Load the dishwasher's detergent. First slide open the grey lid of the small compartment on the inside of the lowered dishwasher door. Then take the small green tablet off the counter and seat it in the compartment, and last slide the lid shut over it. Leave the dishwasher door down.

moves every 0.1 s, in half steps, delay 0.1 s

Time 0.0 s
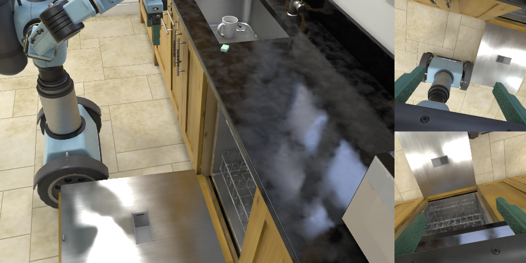C543 R468659535501600500474500597110e407635504 L451654619500600500526500403110e392630653

hold
R500506500 L500506500e500506500
R500520500e500520500 L500520500e500520500
R500536500e500534500 L500536500e500534500
R500546500e500544498 L500546500e500540504
R500548500e500546498 L500548500e500540506
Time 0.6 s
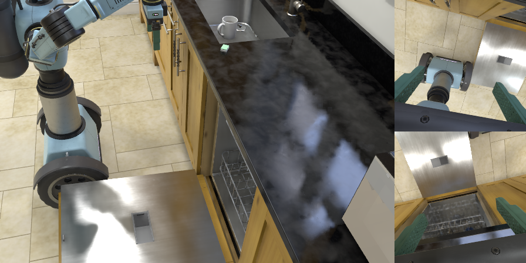C543 R468667535501600500474500597110e407642504 L451661619500600500526500403110e392636654

R500542500e500542500 L500542500e500540502
R500530500e500534504 L500528500e501542492
R500512500 L500512500e501524492
Le500506498
L500500500
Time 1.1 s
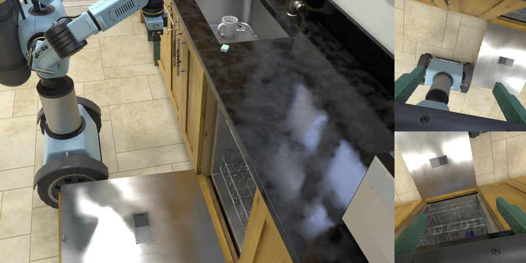C543 R468673535501600500474500597110e407649504 L451667619500600500526500403110e392643653

hold
hold
R490522495498518502460e501520482
R481548488498538502460e501542462
R474574480496558502460e501566444
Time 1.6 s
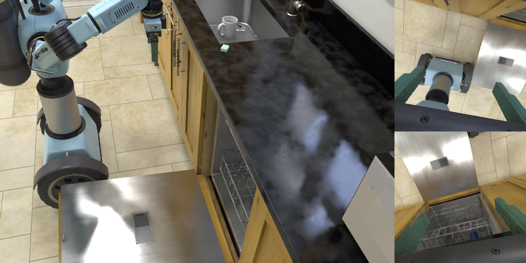C543 R466678533500600499488501599092e407653500 L451667619500600500526500403110e392644653

R466590477494572503460e501580440
R464600475492580501466e492576445
R466602475490582501500e488574453
R468602477490582499500
R472604478488580497500
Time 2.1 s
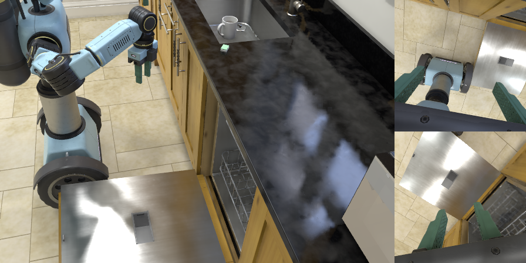C543 R457705527496600493558508581043e405674486 L451667619500600500526500403110e392643653

R474604478488580497500
R478604478488580495500
R480606478487580493500e486566479
R482606478487578491500
R484606479487578489500
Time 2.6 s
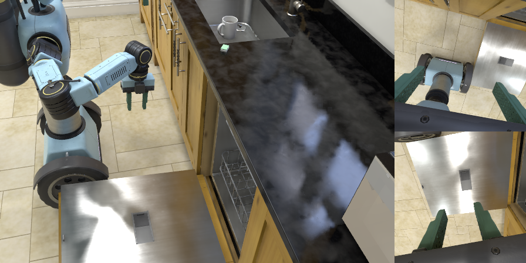C543 R451734521493599485598509518043e400691479 L451667619500600500526500403110e392643653

R488606481485578487500
R490606481485578485500
R492606481485576483500
R494606481486576481500e502526500 Le500500500
R495608484486576479500
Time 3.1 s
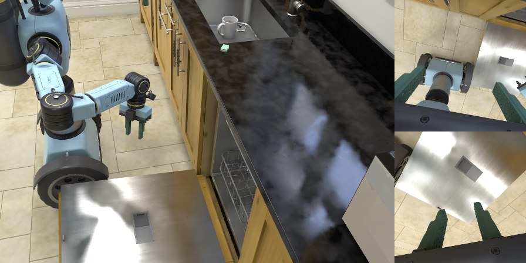C543 R449763516493597477586494449043e399698478 L451667619500600500526500403110e392643653

R497616482486582477500
R499612482486578475500
R503606484486574473500
R503608484488574473500e536528521 Le500500500
R503608484488574471500
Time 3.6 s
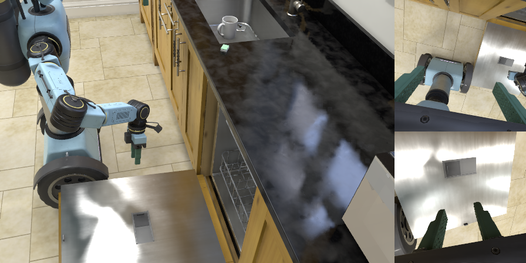C543 R449794511495595469525471408043e407703483 L451667619500600500526500403110e392643653

R503608484489574469500
R507606487491572467500
R505606486491572467500
R505606484491572465500
R505606484491572463500
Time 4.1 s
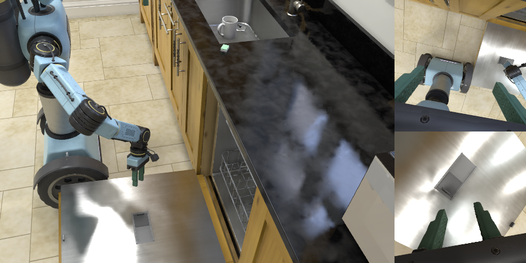C543 R451824507499592462451466420043e418717493 L451667619500600500526500403110e392643653

R505606486493570461500e524568548
R507604487495568461500
R505590488497560466500
R503572490498548472500
R505552492498534478500
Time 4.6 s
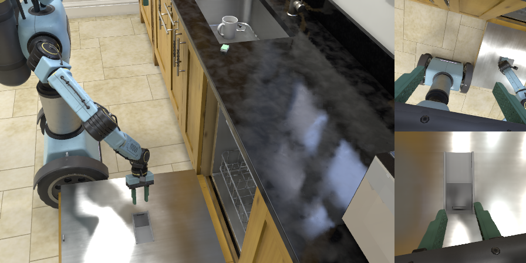C543 R452850504503590457408486464043e421735505 L451667619500600500526500403110e392643653

R504536496499524486500
R500518498499512492500
hold
R500500500500500500500
hold
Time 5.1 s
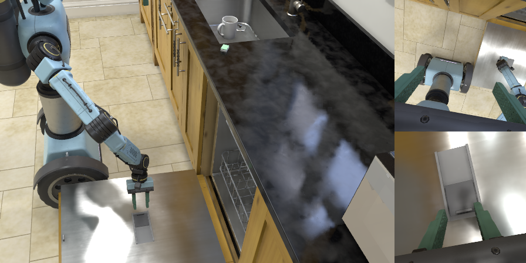C543 R453855503505590456403493475043e421740508 L451667619500600500526500403110e392643653

hold
R498510498
R497524494
R497536492
R497540494
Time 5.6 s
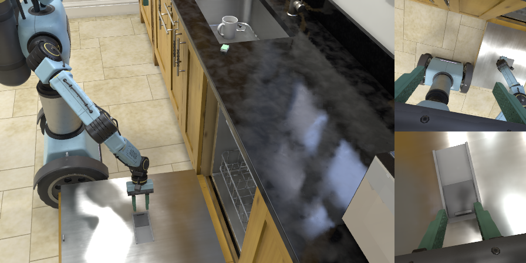C543 R452860502505590456403493475043e420744511 L451667619500600500526500403110e392643653

R496536496
R496528498
R498518500
R500512500
hold
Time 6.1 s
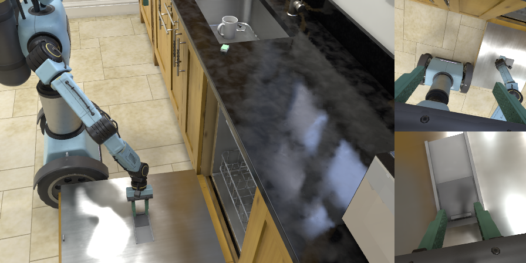C543 R452867501505590456403493475043e418750516 L451667619500600500526500403110e392643653

hold
hold
hold
R500500500500500500486
hold
hold
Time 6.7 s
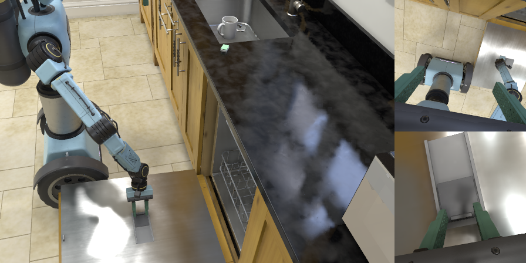C543 R452867501505590456403493475034e418750516 L451667619500600500526500403110e392643653

hold
R500500500500500500495
hold
R502500494
R505500482
R508500471
R511500461
R512500457
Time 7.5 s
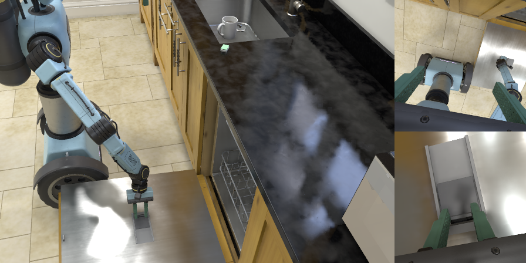C543 R453867497505590456403493475034e417751516 L451667619500600500526500403110e392643653

R512500457
R511500459
R509500465
R506500474
R505500482
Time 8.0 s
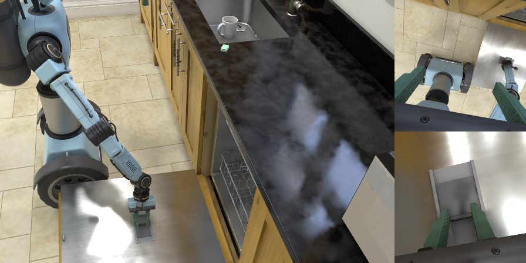C543 R456867486504590456403492475034e415754517 L451667619500600500526500403110e392643653

R503500488
hold
hold
R500500496500500498510
hold
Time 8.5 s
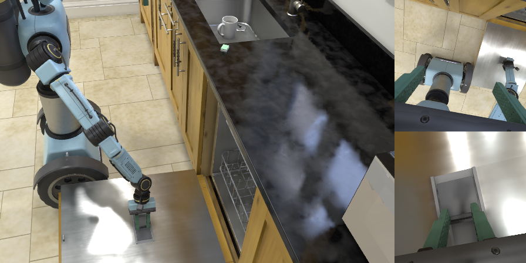C543 R456867485504590456403493475035e415754517 L451667619500600500526500403110e392643653

hold
hold
R502496502
R504478502
R506454502e524440452
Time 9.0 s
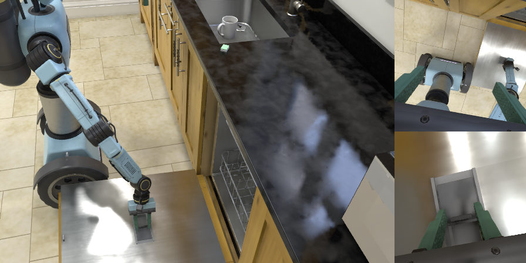C543 R456866485505590456403493475044e416752515 L451667619500600500526500403110e392643653

R513428513500496500500
R520410528498494500500
R527404538498492500500
R532406545500490498500
R534408547500490498500
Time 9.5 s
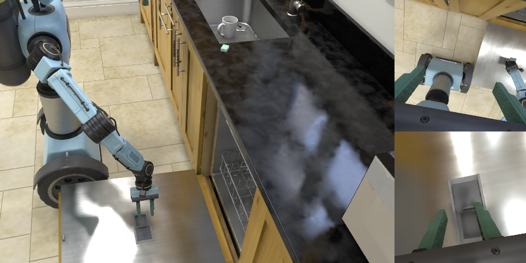C543 R461844491508589456405494470044e420730500 L451667619500600500526500403110e392643653

R534408547498490500500
R534408547498490500500
R534406547498490498500e505452486
R534406547500490498500
R534406547500490498500
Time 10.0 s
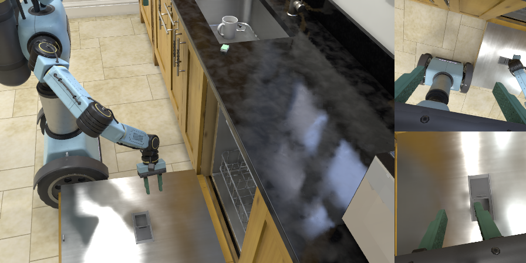C543 R470818504515589456408496461044e420716494 L451667619500600500526500403110e392643653

R532406545498488498500
R530406545498488500500
R529406542498488500500
R529404542498488498500e504466498
R529402541498488498500e506464500
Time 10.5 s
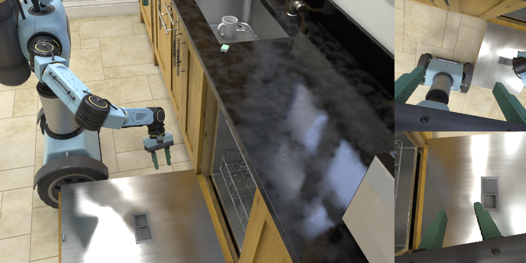C543 R478792516521588457413497451044e421708493 L451667619500600500526500403110e392643653

R527402538498488498500e506470502
R525402538498488498500e506470502
R523402536498486498500e508468505
R523400536498486498500
R521400536498486498500
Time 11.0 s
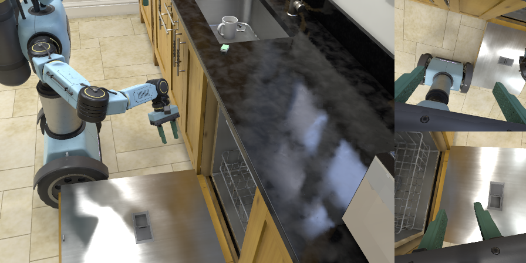C543 R485765526529586459420498440044e422699494 L451667619500600500526500403110e392643653

R519400534498486498500
R519398532498486496500
R518396530498484496500
R516398529498484498500e509460515
R516398529498486498500e509458517
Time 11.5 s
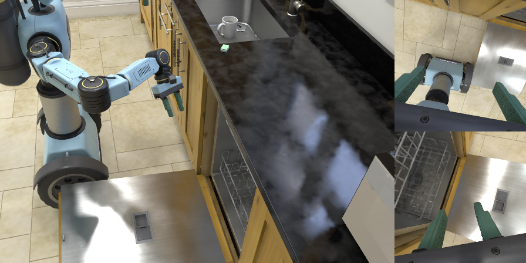C543 R489736535537585462429499429044e425690497 L451667619500600500526500403110e392643653

R518396530498486496500e508458519
R518396530498484496500
R517398532498484498500
R523402538498484498500
R530408545498482496500
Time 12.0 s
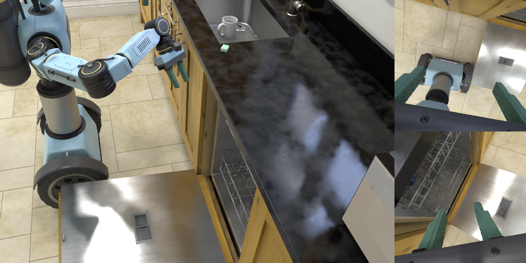C543 R494708544545583467441500420044e428679504 L451667619500600500526500403110e392643653

R539420557498482496500
R549432568498484496500
R558450577498484496500
R564468580498484496500
R567486582498486496500
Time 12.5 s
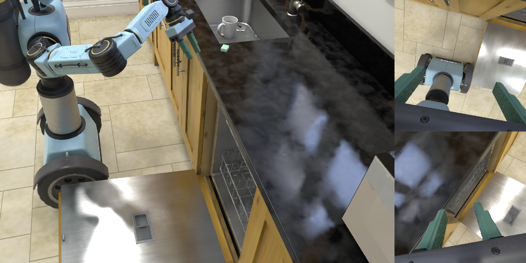C543 R507689562552581474454500411044e436670524 L451667619500600500526500403110e392643653

R571500584498488496500
R571508586498488496500
R569512584498488496500
R560510571498490496500
R549508558500492496500
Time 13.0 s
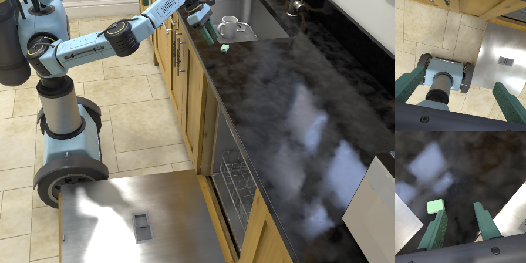C543 R525689585556580479465499406044e442670552 L451667619500600500526500403110e392643653

R537506541500494496500
R524506528
R513504513498498498500
hold
hold
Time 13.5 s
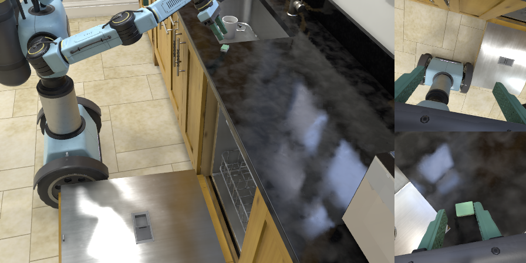C543 R532690593558579480469500405044e441672565 L451667619500600500526500403110e392643653

hold
R506512497502500500515
R511526493
R515538489500498500500
R515542491
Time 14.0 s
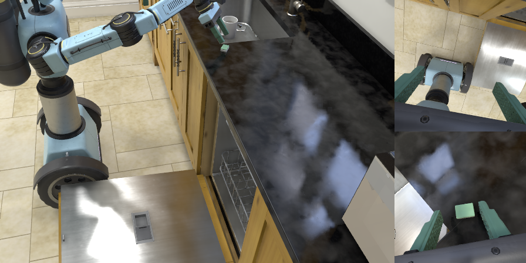C543 R534694592558579481469500405059e443674563 L451667619500600500526500403110e392643653

R511538493
R506532497
R502520498
R502512500
R502506500
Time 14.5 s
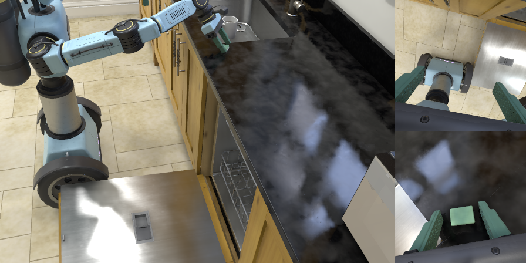C543 R536702591559579481470500405059e444678560 L451667619500600500526500403110e392643653

hold
hold
R500502500500500500472
R500500500
hold
R500498498
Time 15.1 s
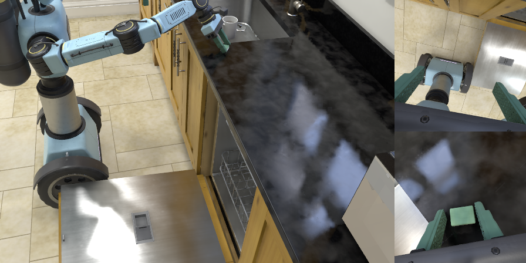C543 R536702591559579481470500405036e444678560 L451667619500600500526500403110e392643653

hold
hold
hold
hold
R498480502
R492458499
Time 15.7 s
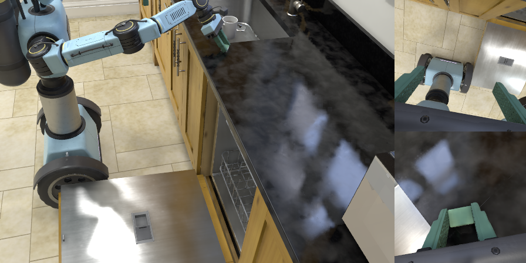C543 R536702591559579481470500405036e444677561 L451667619500600500526500403110e392643653

R475440484500496502500
R459438464500492502500
R444456443500488502500
R436480430500486502500e481486364
R430492424502484504500
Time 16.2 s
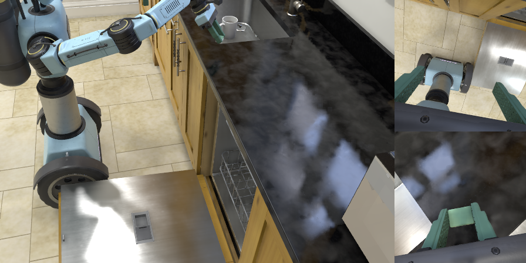C543 R526688582560579485477499403036e441670539 L451667619500600500526500403110e392643653

R428494422502484504500
R430502422500484504500
R432516422500482504500
R436538428502482504500
R445560435502482504500
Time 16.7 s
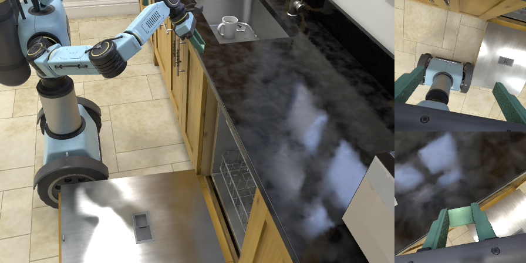C543 R507690561560580495492499400036e429676507 L451667619500600500526500403110e392643653

R458582450500484504500
R471596463500486504500
R482604476500488504500
R491606483500490502500
R495608490500490502500e478534474
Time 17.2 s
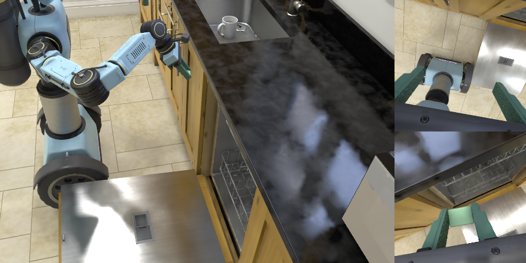C543 R498714550558581503506499400036e420689492 L451667619500600500526500403110e392643653

R497608492500490502500e482528480
R495606492500490502500e483532483
R493608487502490502500e483532485
R491606485502492500500e483530485
R489604485500492500500e485526489
